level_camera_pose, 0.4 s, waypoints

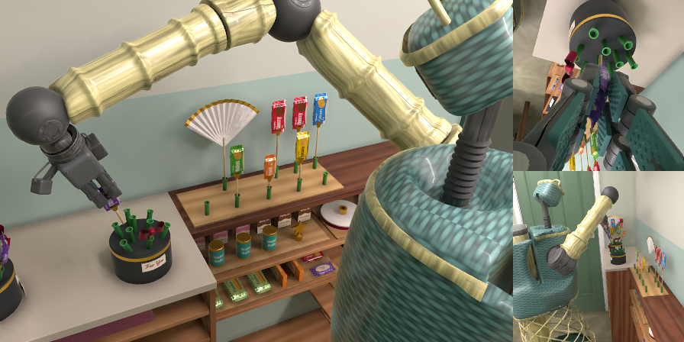R -269 540 745, 19 89 42, -59 -24 77, 11. Camera 815, 2 54 84, 100 -4 0
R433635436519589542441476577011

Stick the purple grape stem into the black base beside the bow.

R430641431524588541441480578008
